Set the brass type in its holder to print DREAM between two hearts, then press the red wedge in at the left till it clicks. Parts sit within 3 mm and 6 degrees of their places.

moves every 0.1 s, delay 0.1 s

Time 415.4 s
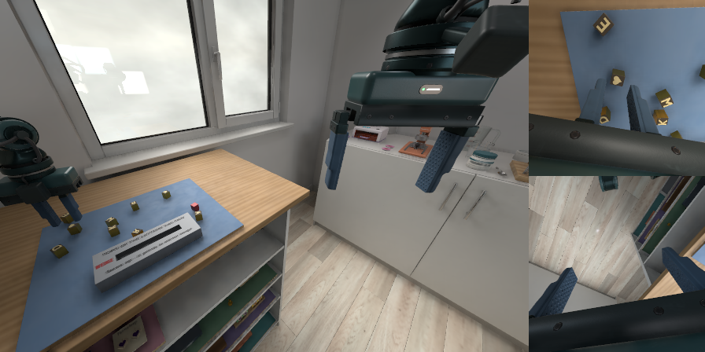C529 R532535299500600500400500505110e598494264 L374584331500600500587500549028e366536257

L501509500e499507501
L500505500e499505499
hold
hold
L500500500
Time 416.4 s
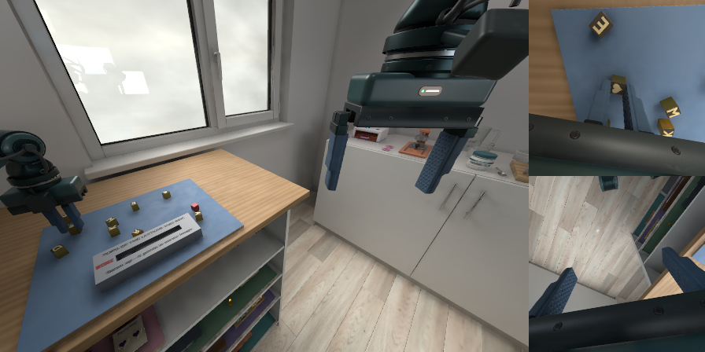C529 R532535299500600500400500505110e598494264 L374587331500600500587500549017e365538257

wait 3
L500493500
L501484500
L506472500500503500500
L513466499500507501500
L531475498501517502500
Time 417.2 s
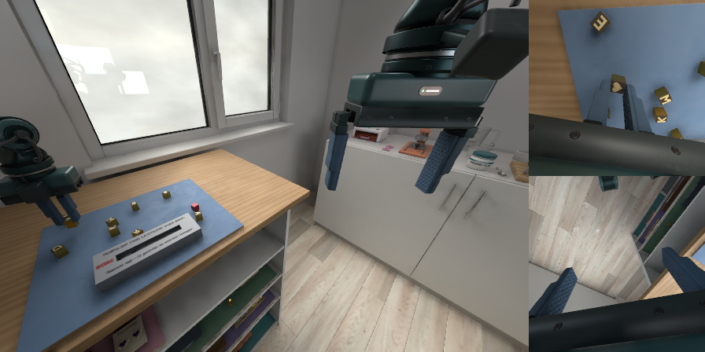C529 R533535299500600500400500505110e598494264 L376577331500600500590500544018e366536258

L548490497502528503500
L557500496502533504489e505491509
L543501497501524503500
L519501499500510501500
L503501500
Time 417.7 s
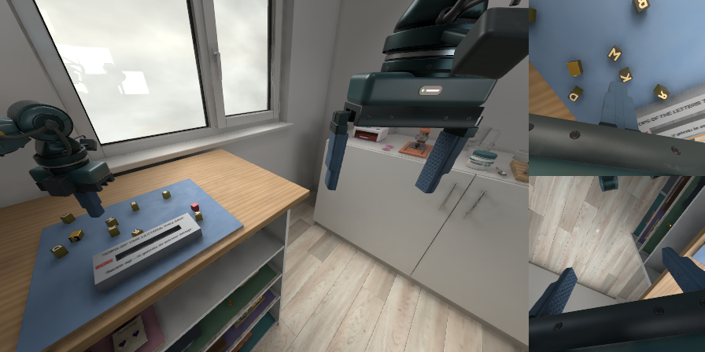C529 R532535299500600500400500505110e597494264 L397574330495600504600505504000e368532261

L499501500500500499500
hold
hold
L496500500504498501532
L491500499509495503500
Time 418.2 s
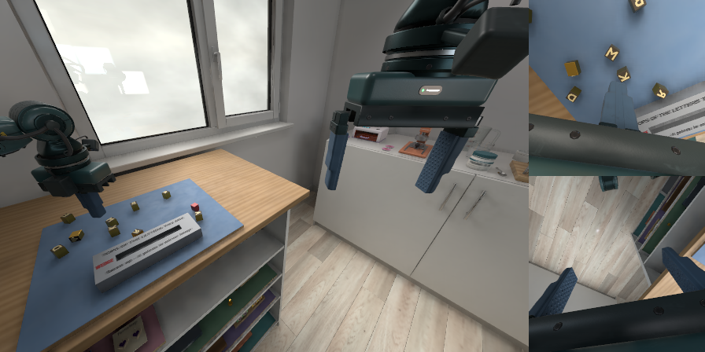C529 R532535299500600500400500505110e597494263 L397575329495600506600505505002e367533260

L485500498516491505500
L480500497522489506500
L476500496526488506500
L475499496527487505500
L476498496527488504500
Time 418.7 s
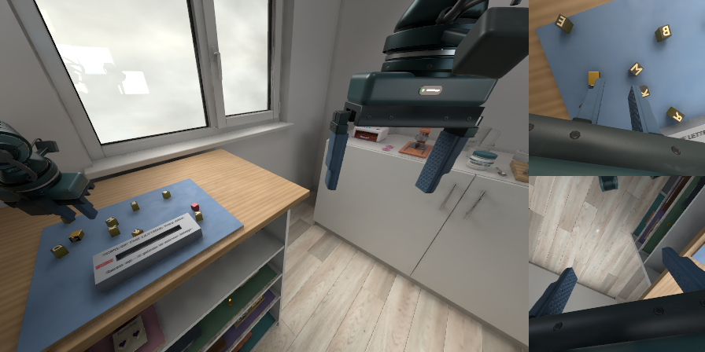C529 R533535299500600500400500505110e598494264 L386575328480589542596508528032e362548242

L478498496525490503500
L483498497519492502500
L489499498513495501500e504522481
L495499499507498501500
hold
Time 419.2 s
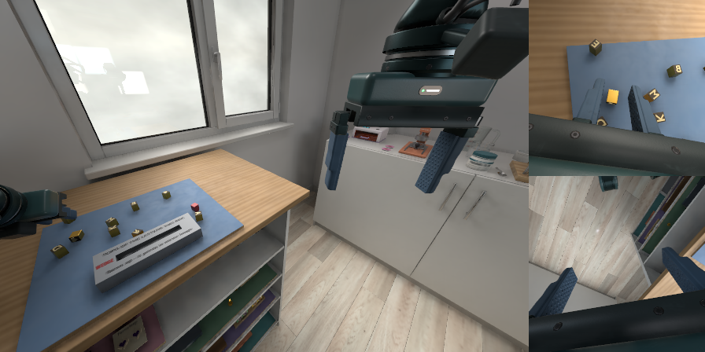C529 R532535299500600500400500505110e598494264 L379574326471571565591500541032e363562229

hold
hold
L500506500
L500513500
L501520500
L501524501
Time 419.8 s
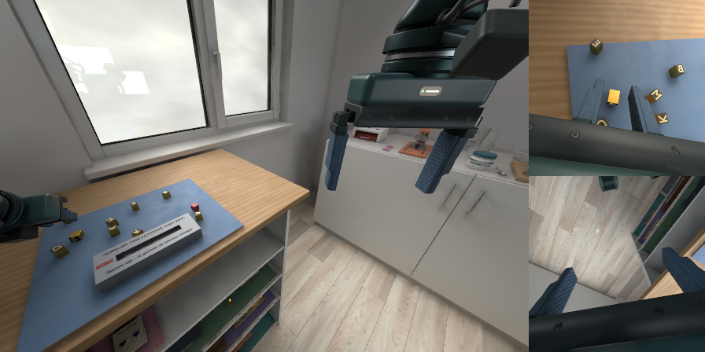C529 R532535299500600500400500505110e598494264 L379579326470571564591500541032e363563227

L501524500
L501520500
L501515500
L500512500e501505497
L500506500
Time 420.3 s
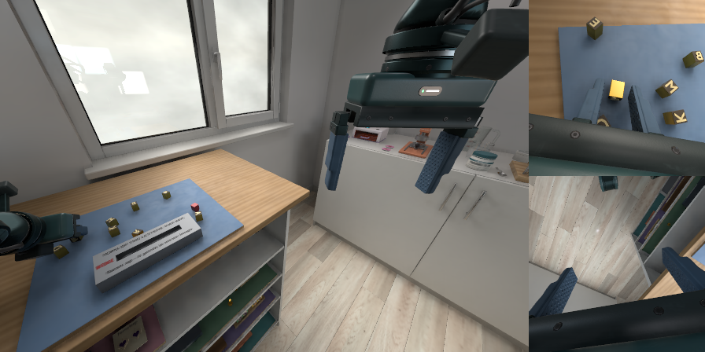C529 R532535299500600500400500505110e598494264 L379588326471571564591500541032e364564225

L500502500
hold
L500500500500500499478
hold
L500500500500500500500
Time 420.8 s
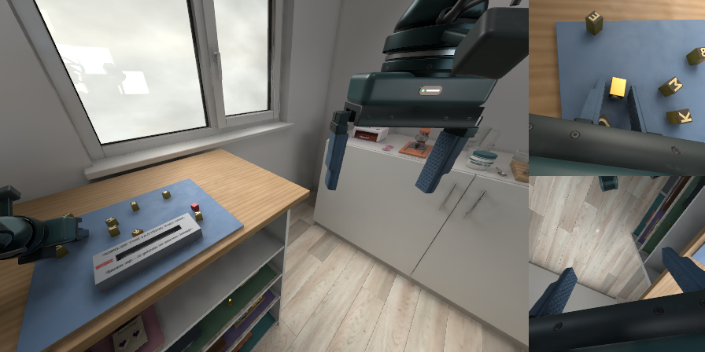C529 R532535299500600500400500505110e598494264 L379589327471571565591500541021e364564224

hold
hold
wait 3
L500493500
L500484500
L500473500
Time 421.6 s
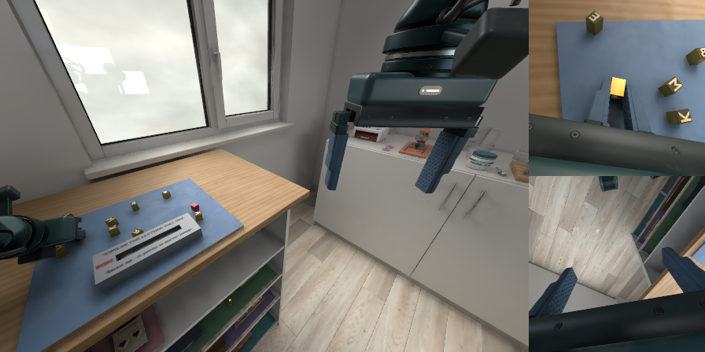C529 R532535299500600500400500505110e598494264 L379586327471571565591500541017e364564225

L500468500498500501500
L500473503489503505500
L499484506479507509500
L499494508473509511500
L499500508470511510500
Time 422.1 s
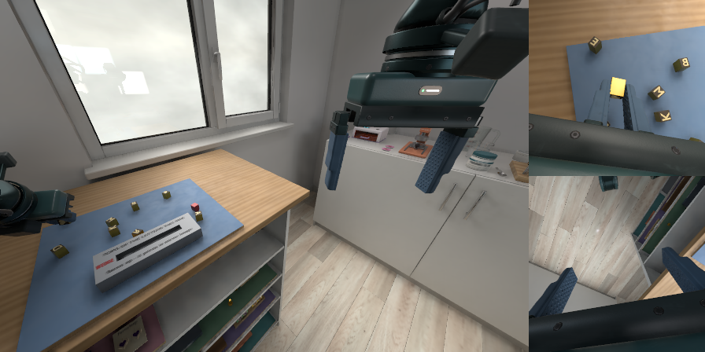C529 R532535299500600500400500505110e598494264 L378575328468580551593516533017e362550240

L499502507469512509500
L499502507469512508500e512464543
L499501507469512507500
L499499507469513505500
L500501507468513503500
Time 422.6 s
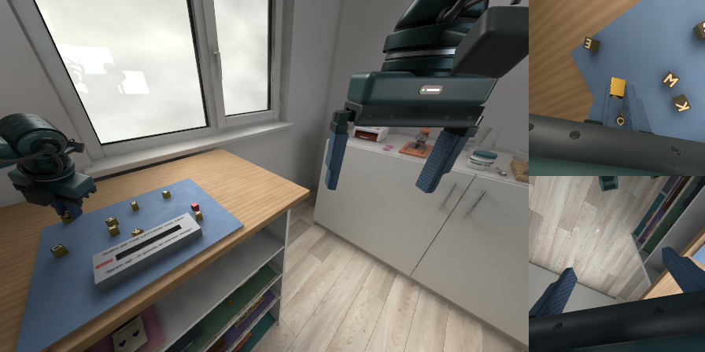C529 R532535299500600500400500505110e597494264 L378575332462592507592538494017e369532263

L500500507469513502500
L500499507469513500500
L499499507468512498500e533489541
L499499508468512497500e540487542
L499500507470511496500e545486540
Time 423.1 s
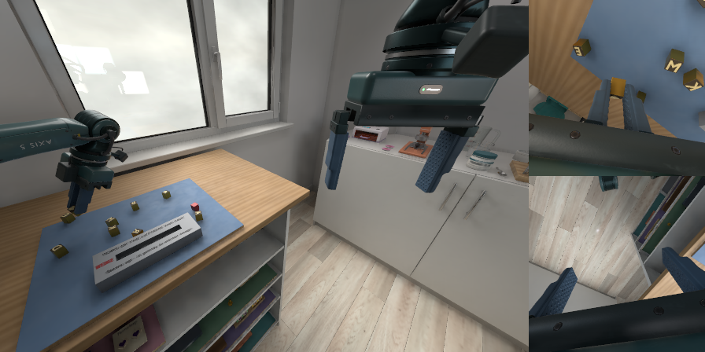C529 R532535299500600500400500505110e598494264 L377575336460583462586521454017e386524286

L500510506477508496500e537498532
L500521504486505497500
L499527502493502499500
L499525500
L500519500
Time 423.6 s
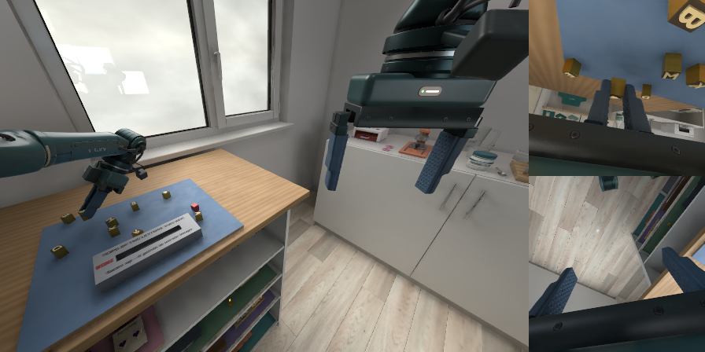C529 R533535299500600500400500505110e598494264 L377584338459570442582500442017e397529297

L500513500501500500515
L500506500
L500503500
hold
hold
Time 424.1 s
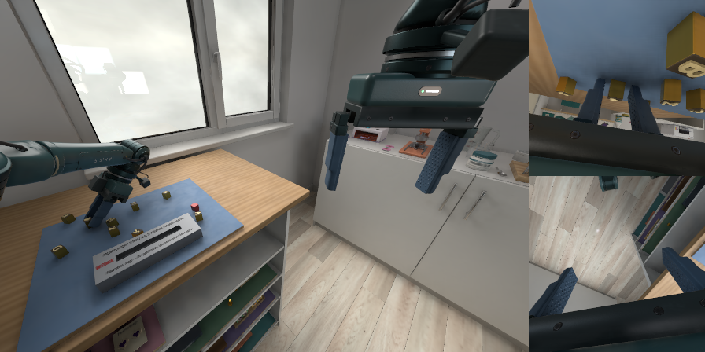C529 R532535299500600500400500505110e598494264 L377589338459571442582500442032e396530297

L500500500
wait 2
L500492500
L500483500501500499500
L500475500505500496500
L499473499510500492500
L498485499519500486500
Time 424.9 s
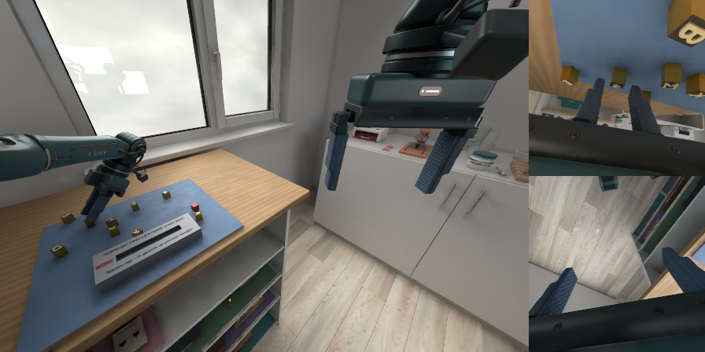C529 R532535299500600500400500505110e598494264 L377579338463577448581500442032e392525293

L498499499526500481500
L499506499529500478500
L500506500529500479500
L501504500523500484500
L500502500515500489500
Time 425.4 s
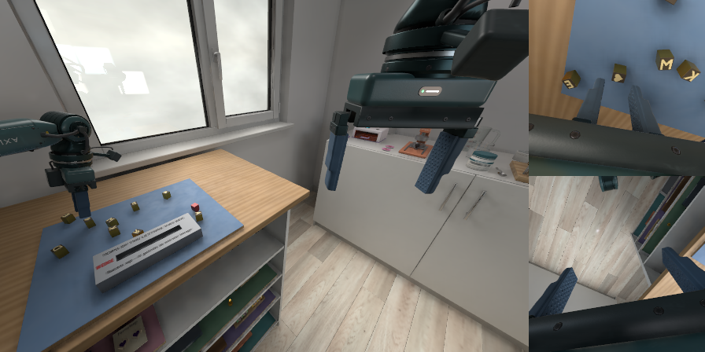C529 R533535299500600500400500505110e598494264 L377581337492599490581500442032e371529267

L500501501508500494500
hold
hold
L499505499499500500496
L499511498
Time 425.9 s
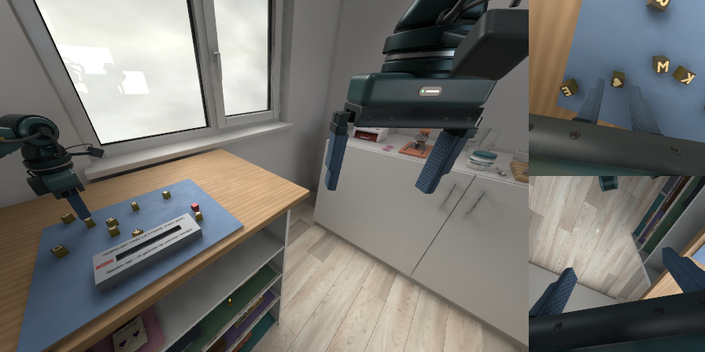C529 R532535299500600500400500505110e598494264 L377582338500600500581500442028e369531263

L499514498
L500512499e498509499
L500508500e498509498
L500505500e499506500
hold
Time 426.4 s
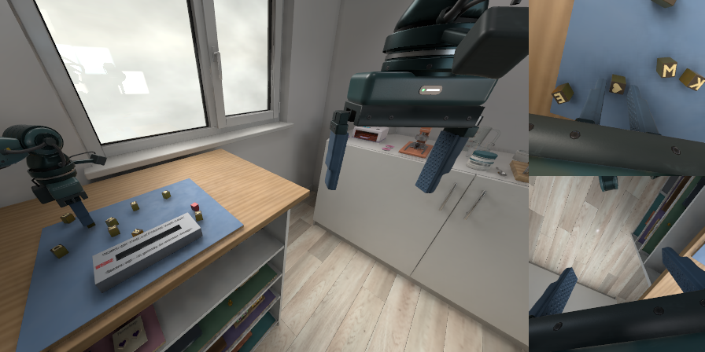C529 R532535299500600500400500505110e598494264 L377587337500600500581500442028e368535263

hold
hold
L500500500500501500481
hold
hold
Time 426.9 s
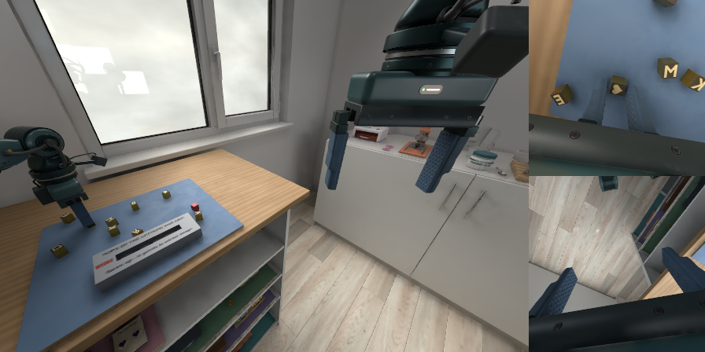C529 R532535299500600500400500505110e597494264 L377587337500600500581500441018e368535263

hold
hold
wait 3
L500493500
L501484500
L505473499501500500500
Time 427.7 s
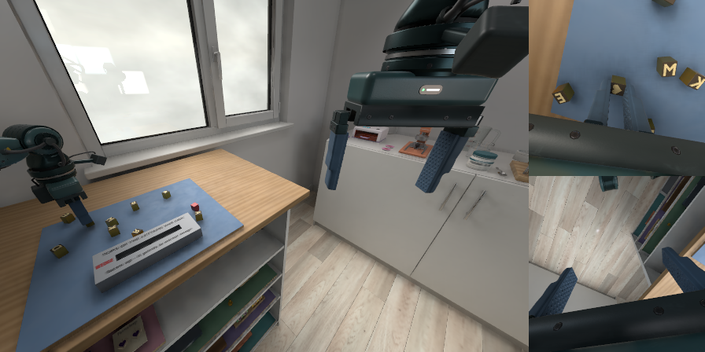C529 R532535299500600500400500505110e598494264 L377584337500600500581500441017e368534263

L512468498
L529476495501502502500
L546489493502504503500
L554498491503505503500e503493503
L555501491503505502500e505490506
